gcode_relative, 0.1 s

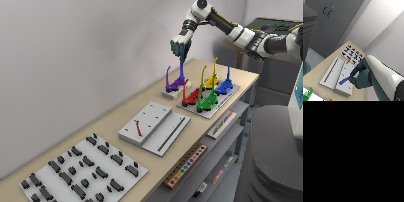R 451 -372 286, 4 24 -97, 29 93 24, 0, tips 15 37 124, 17 52 126, 6 45 63, -10 42 56, -22 42 51. Base. Camera 224 511 697, 34 -75 -56, -93 -36 -9

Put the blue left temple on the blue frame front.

G91 G1 X-0.4 Y-0.7 Z-0.1
M100 (base) -10.1 -14.9 -1.4
